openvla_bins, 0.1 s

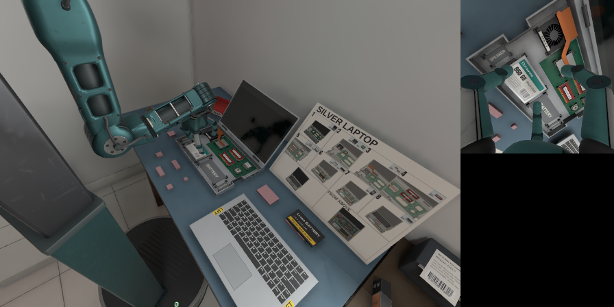R -111 -53 819, 14 57 81, 90 27 -34, 91, tips 0 -54 152, 47 27 153, -46 27 152. Base. Camera 1419, 8 -69 -72

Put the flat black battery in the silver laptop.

128 128 128 128 128 128 158 128 128 128 128 128 128 128 128 128 128 128 128
